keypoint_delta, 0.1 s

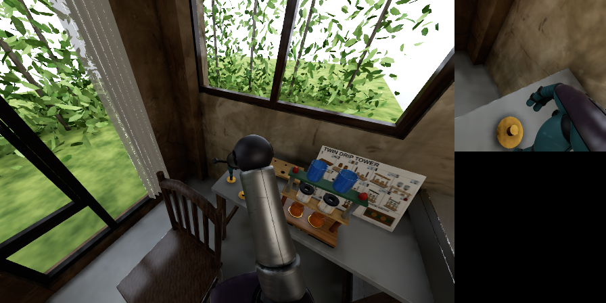R 28 693 667, 0 100 0, 6 0 100, 69, tips 15 5 125, 24 89 125, 6 89 125, -10 41 66, -21 39 60. Base. Camera 1529, 0 62 79, 100 0 0

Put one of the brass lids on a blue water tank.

R499522501502500521499500478t500511500i500488500m500488500r500500500l500500500 B500500500
